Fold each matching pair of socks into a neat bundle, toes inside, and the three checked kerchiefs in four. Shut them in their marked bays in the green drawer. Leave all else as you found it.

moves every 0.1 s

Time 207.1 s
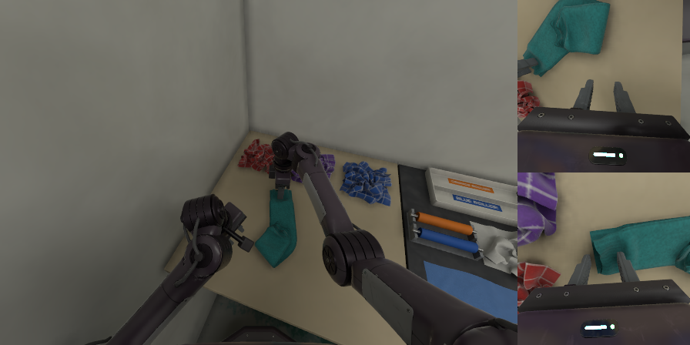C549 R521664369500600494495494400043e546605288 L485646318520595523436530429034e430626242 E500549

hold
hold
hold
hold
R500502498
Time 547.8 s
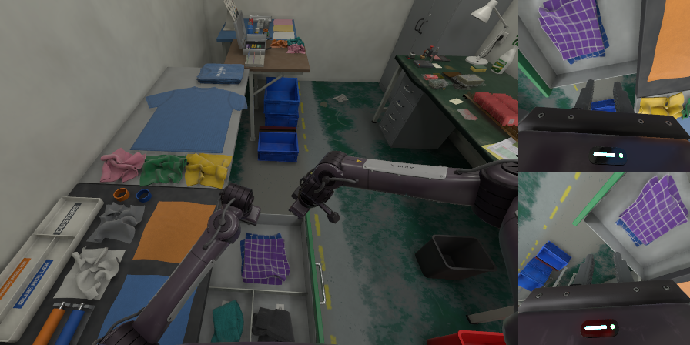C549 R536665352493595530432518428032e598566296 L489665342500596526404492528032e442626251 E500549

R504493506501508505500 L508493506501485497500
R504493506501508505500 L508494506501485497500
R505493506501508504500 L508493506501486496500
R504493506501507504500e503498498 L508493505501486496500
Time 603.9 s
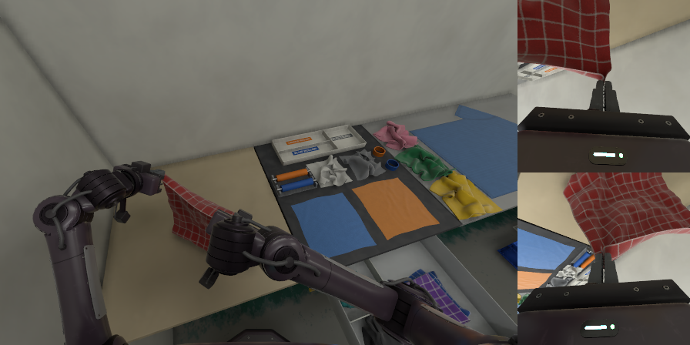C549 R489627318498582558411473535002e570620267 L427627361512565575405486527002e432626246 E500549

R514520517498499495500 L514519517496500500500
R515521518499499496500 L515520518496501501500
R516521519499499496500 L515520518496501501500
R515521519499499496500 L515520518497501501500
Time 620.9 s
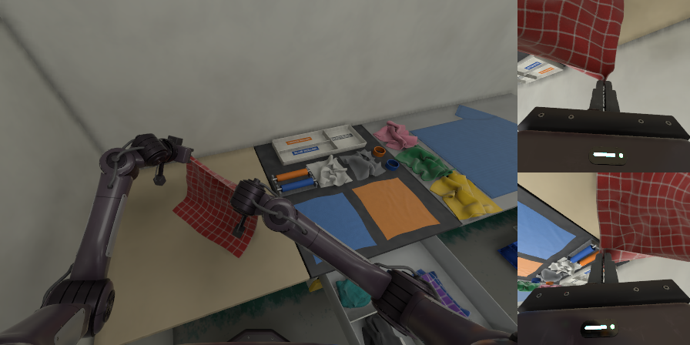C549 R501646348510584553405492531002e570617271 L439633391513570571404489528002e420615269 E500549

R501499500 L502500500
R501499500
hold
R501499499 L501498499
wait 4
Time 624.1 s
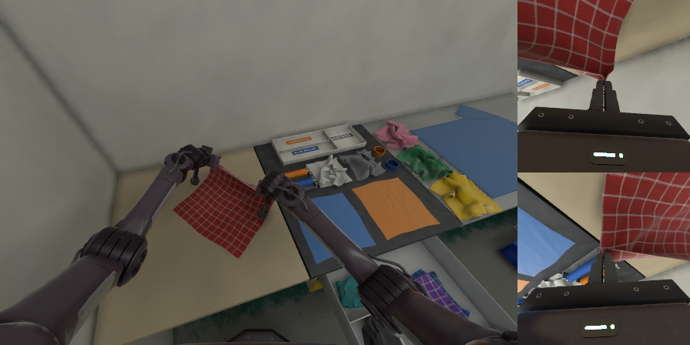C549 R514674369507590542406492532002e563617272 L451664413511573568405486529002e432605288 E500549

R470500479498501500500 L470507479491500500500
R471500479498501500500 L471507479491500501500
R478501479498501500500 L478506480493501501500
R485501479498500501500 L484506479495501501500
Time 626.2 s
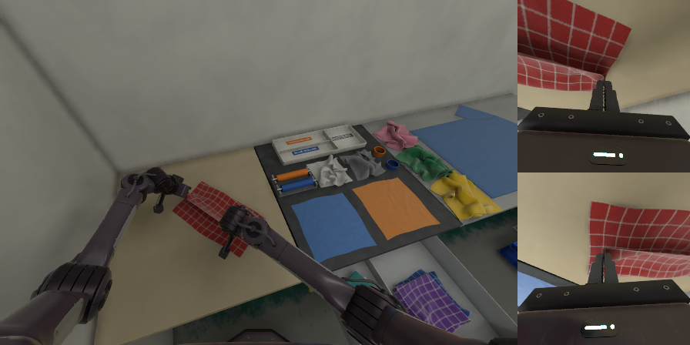C549 R488684339506595530406495534002e555621265 L426683383508590543406492533002e418611274 E500549

R498505494499500500500 L497505493498500500500
R495511489497500500500 L494511486496500501500
R494513486497500501500 L492513484496500501500
R494513487497500501500 L491513484496500501500
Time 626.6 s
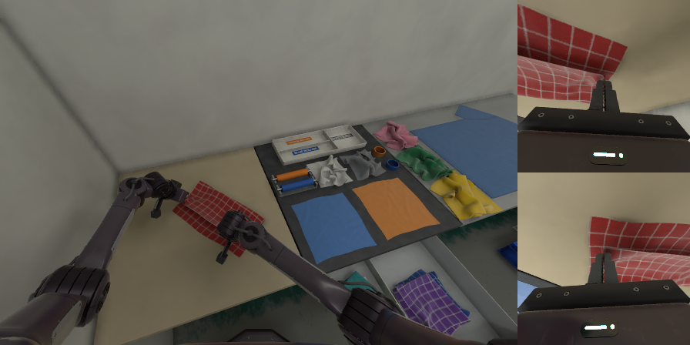C549 R486689335505596527406495534002e553622264 L423688378507592538406493534002e417611273 E500549

R494516488 L491516485
R495518490 L493518487
R498511494 L496512491
R500503497
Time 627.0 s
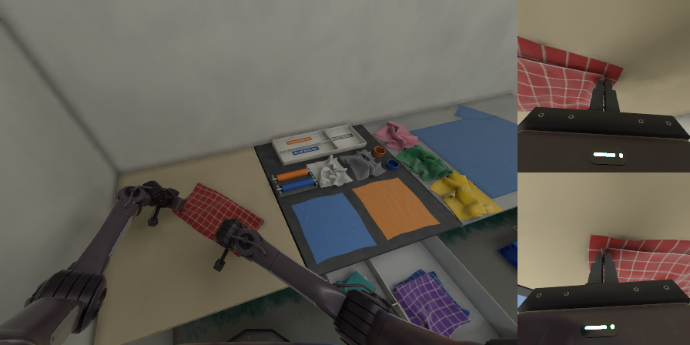C549 R484695332505597526406496534002e551622263 L420694374507593537406493534002e417612271 E500549

hold
hold
hold
hold
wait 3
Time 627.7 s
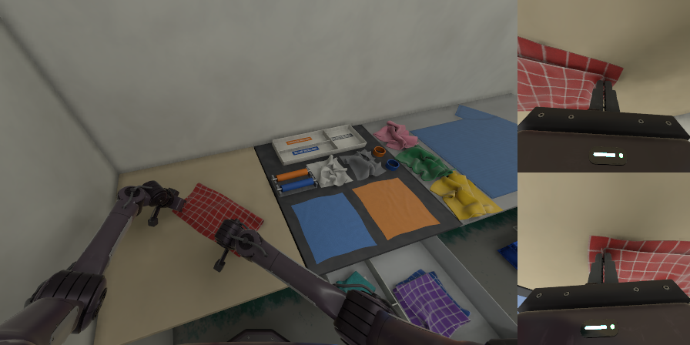C549 R484695332505597526406496534002e551622263 L420694374506593537406493534002e416612271 E500549

R497498495 L497498494
R494498492 L492498490
R493500491 L491501489
R495503493 L493503491
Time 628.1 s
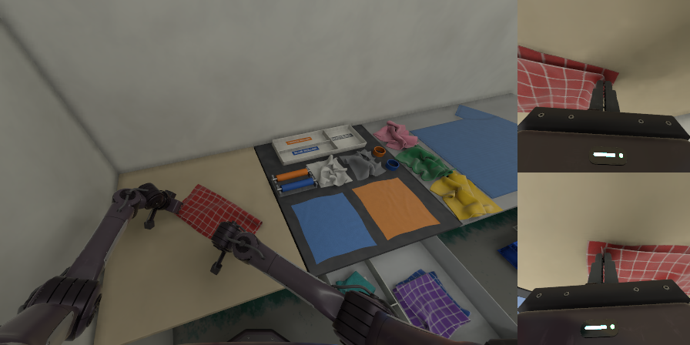C549 R481695330505597526406496534002e550622263 L417694371506593537406493534002e414613268 E500549

L497502495
R501500499
hold
hold
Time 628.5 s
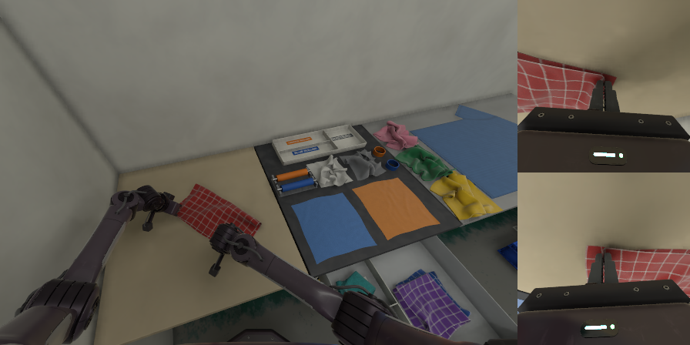C549 R481696329505597526406496534002e550622263 L416695370506593537406493534002e414613268 E500549

hold
hold
hold
L501498498
hold
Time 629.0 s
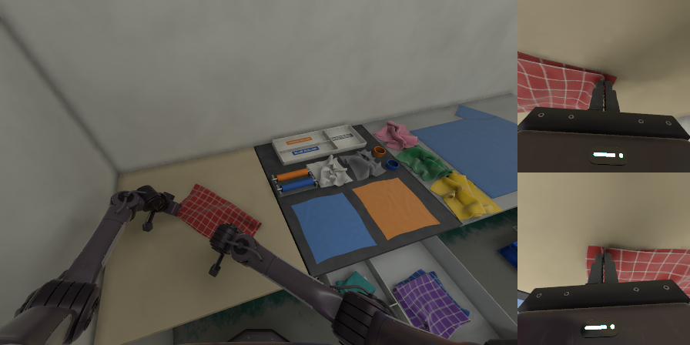C549 R481696329505597526406496534002e550622263 L416695370506593537406493534002e414613267 E500549

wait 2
L500499499
hold
R501499499500500500534 L500499499500500500534
R502499498 L500499500
R503499497 L499498500
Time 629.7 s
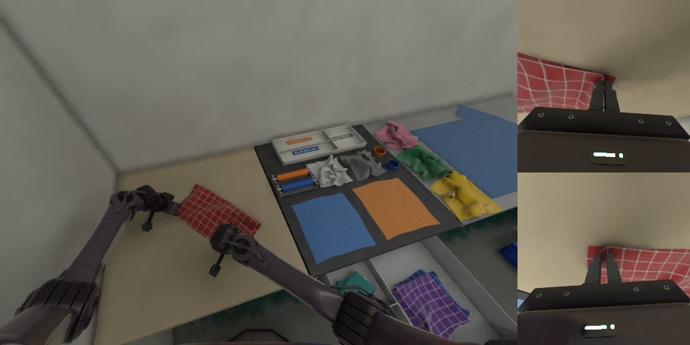C549 R481695329505597525406496534016e550622262 L416695370507593537406493534002e414613268 E500549

hold
hold
L501499499
hold
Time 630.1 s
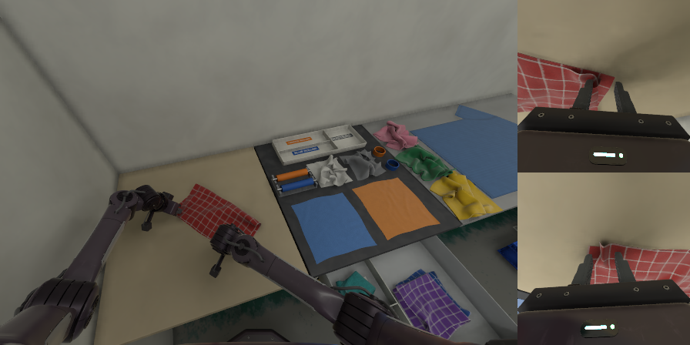C549 R481696328505597525406496534036e550622262 L415695370507593537406493534036e414613268 E500549

hold
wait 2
R503493498 L499492500
R505485496 L497484501
R503480495 L497479499
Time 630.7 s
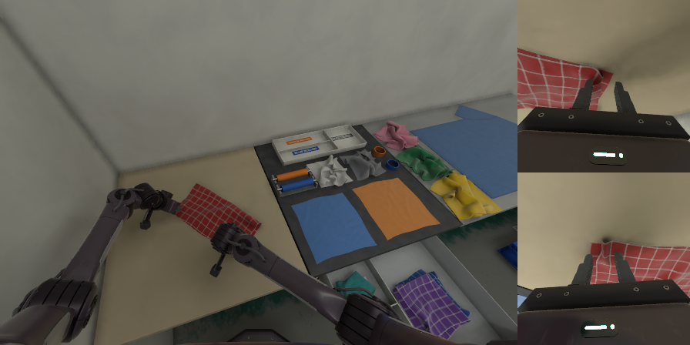C549 R482693328505597526406496534036e552623261 L415692371507593537406493534036e413612268 E500549

R499478495 L498477496
R498477495 L498476495
R498478496 L498477496
R500486497 L499486497
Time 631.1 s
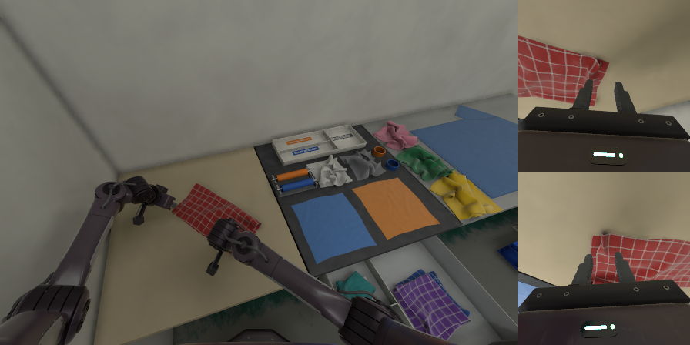C549 R481683326505597526406496534036e553623260 L413682370506593537406493534036e411613266 E500549

hold
L501499499
hold
hold
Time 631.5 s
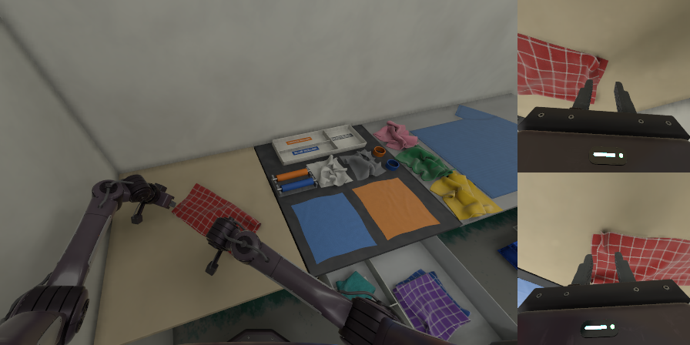C549 R481682326505597525406496534036e553623260 L413681369507593537406493534036e411612265 E500549

R500499499
B503500500
B512500499
B523501498
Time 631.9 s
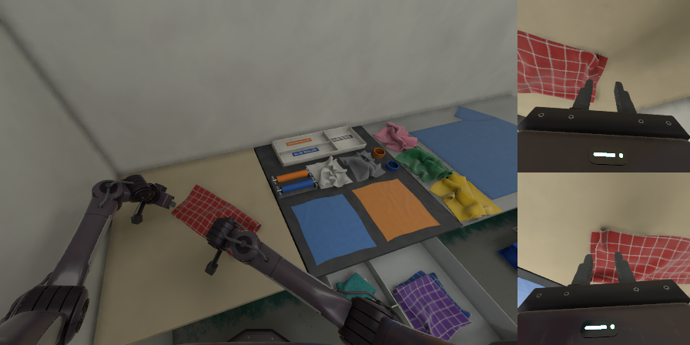C549 R481682327505596526406496534036e553623261 L413681371507593537406493534036e411613266 E500549

B529501498
B527501499
B517500499
hold
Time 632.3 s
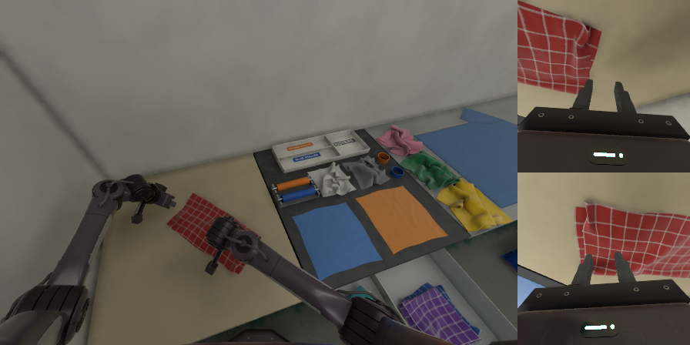C550 R481682324505597525406496534036e553623257 L413682368507593536406494534036e411612262 E500549

hold
hold
hold
hold
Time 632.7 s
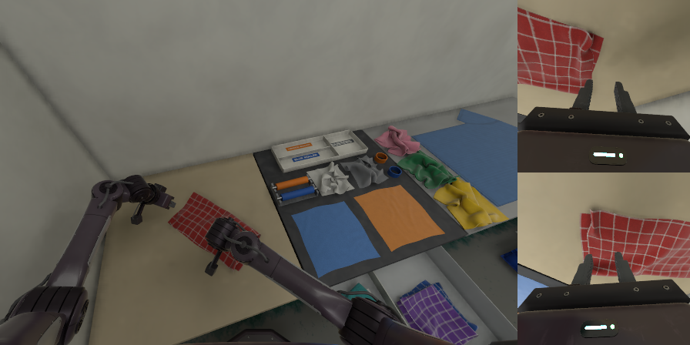C549 R481682327505596526406496534036e553623262 L413681370507593537406493534036e410613267 E500549

hold
hold
hold
hold
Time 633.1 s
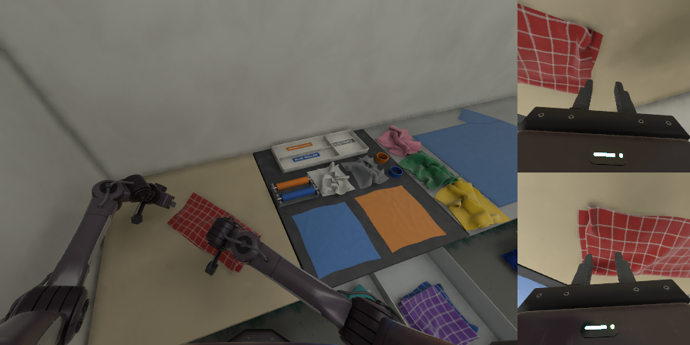C549 R481682326505597525406496534036e553623260 L413681369507593537406493534036e411612265 E500549

hold
R503498501501494497503 L507498496499500501506
R504497503503488495500 L513497493
R505496502504487494500 L516496491498501502500
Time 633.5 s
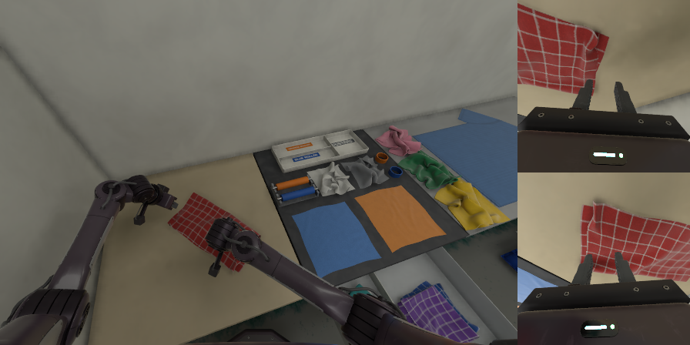C549 R482681327507595529403500523039e555623262 L416681367505593536406493534038e411613264 E500549

R505496501504487493500 L516495490498501502500
R505496501503486493500 L515495490499501502500
R504495501503486494500 L514496490498501501500
R504495502503487494500 L514496491498501501500
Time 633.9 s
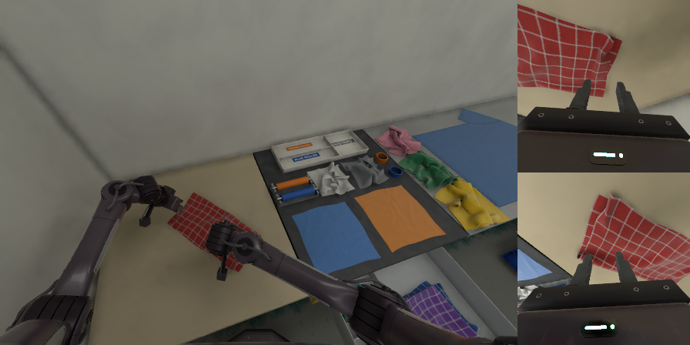C549 R484679328510593536400509503039e558621266 L423679364504594533407491536042e413615262 E500549

R504496502504487493500 L515496491498501502500
R504496502504487493500 L516496490498501502500
R505496502503487494500 L515496490
R504496501503486494500 L514496491499500502500
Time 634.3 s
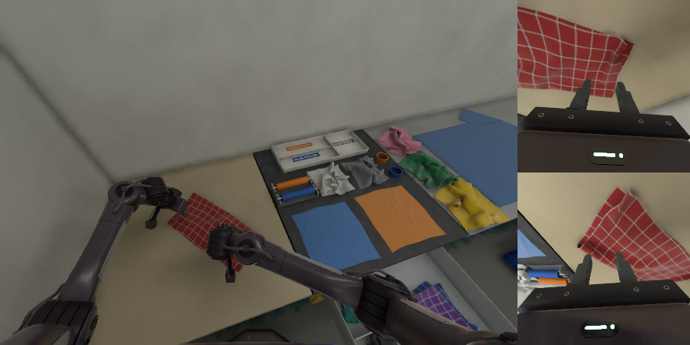C549 R485678329511590542403520484039e561619270 L429678360502595531407490536042e415617260 E500549

R504496502503486494500 L514495491498501502500
R504496502503487493500 L515495490498501502500
R504495502504487493500 L515496491498501501500
R504496501504486494500 L515497491498501501500
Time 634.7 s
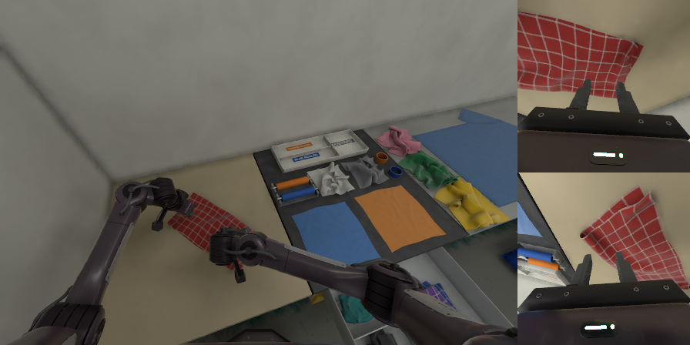C549 R486676330511586550411531466039e564616274 L435676356500596528408489538042e418619259 E500549

R504496502503487494500 L515496491498500502500
R504496502503487494500 L515496490498500502500
R504496501503487494500 L514495490498501502500
R504495501504486493500 L514496490498501502500
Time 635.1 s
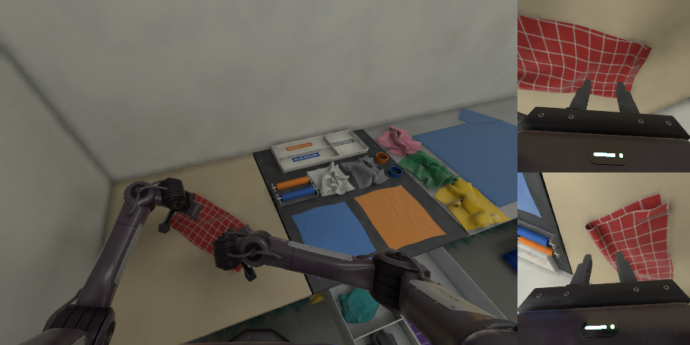C549 R488675331508583556424541450039e568613279 L441675352497597525409487539042e422620259 E500549

R503496502503486493500 L514496490
R503498502501486496500 L513498489498501500500
R503500502500485497500 L511500488498501500500
R504500503499484498500 L511501487498501500500
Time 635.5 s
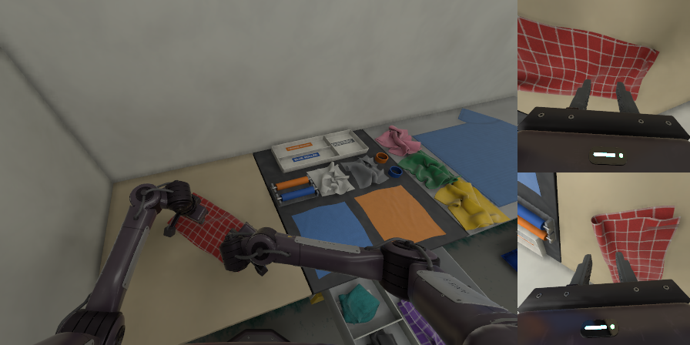C549 R488674332501581558440547435039e572609283 L446675348497597523410488541042e426622257 E500549

R504501503499483498500e513489508 L510501486498501500500
R504501502499484498500e512487510 L510501487498501500500
R504501502498484498500 L510501487498501500500
R503501502498484498500 L510502486498501500500e514505491
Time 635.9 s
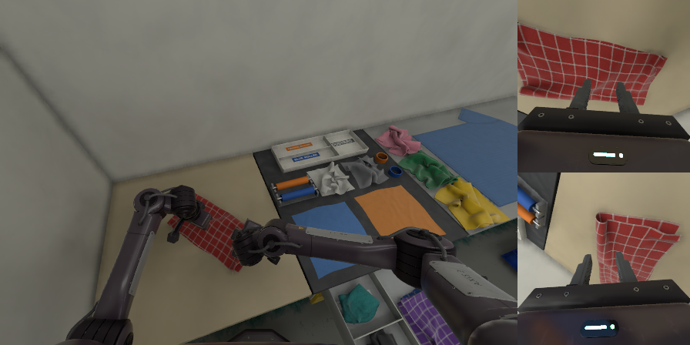C549 R490675334489583555459547422039e578604286 L450676342497598520410489543042e430624254 E500549

R503501502499484497500 L510501486e515504489
R503500501499484498500 L510501487498501499500e514504491
R504501501499483498500 L509501487e513503492
R504501502499483498500 L509501487498501500500e511503492
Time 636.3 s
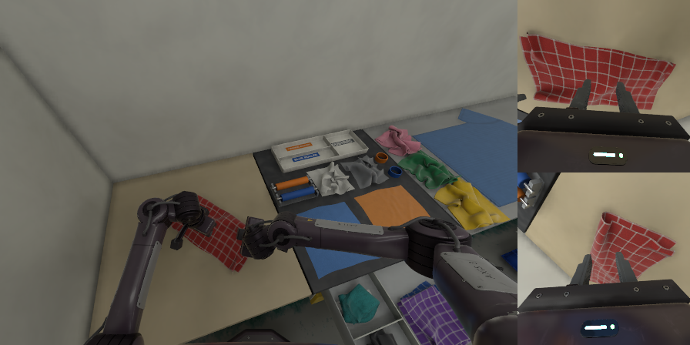C549 R491676335479584550482547413039e583598289 L454677337499598517411491544042e436626249 E500549

R504501502498484498500 L510501487498501500500e510502494
R503501502498484498500 L510501487e508501494
R504501501499484497500 L509502487498501500500e508502492
R503500501499484497500 L509502486e509501491
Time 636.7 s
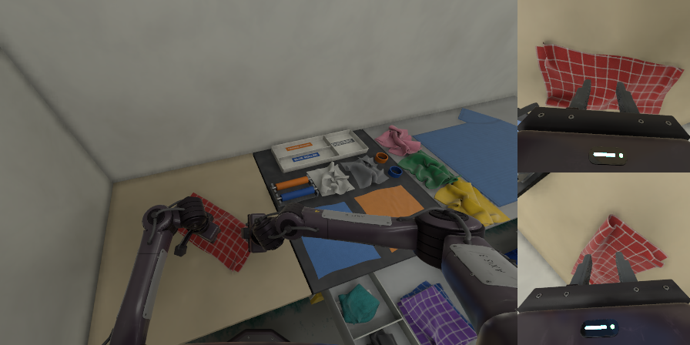C549 R492677336471586542506545411039e586593291 L458678331499599514411493545042e441627244 E500549

R504500501499484498500 L509501486498501500500e508501492
R504501502499484498500 L509501487498501500500e508501493
R504501502499484498500 L510501487498501499500e507501494
R504501501499484498500 L509502486e507501494
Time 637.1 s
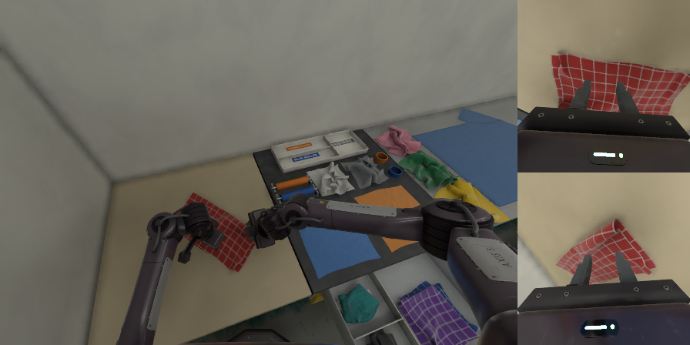C549 R494677337464588532529543415039e587589293 L462678326500599512412495547042e444628240 E500549

R504502501498484497500 L510501487499501500500e505501495
R503505501497485495500 L512504489498501500500e500500498
R502507501497487493500 L513508491e494499500
R502509501496488491500 L513509492e490500501
